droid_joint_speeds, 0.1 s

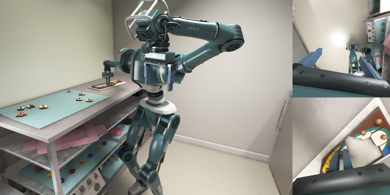R joints 103 139 -101 73 -99 85 -140, -57 -726 898, 0 0 -100, 96 -26 0, 11. L joints 9 120 11 115 126 -95 27, 318 375 1180, 0 0 -100, 0 -100 0, 110. Torso joints 415. Base. Camera 755 809 1335, -62 -71 -32, -76 65 3

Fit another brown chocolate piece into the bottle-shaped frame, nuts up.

[0.00, 0.01, -0.01, 0.00, 0.00, -0.01, -0.01, 0.91, 0.00, 0.00, 0.00, 0.00, 0.00, 0.00, 0.00, 0.00, 0.000, 0.000, 0.000, 0.00]
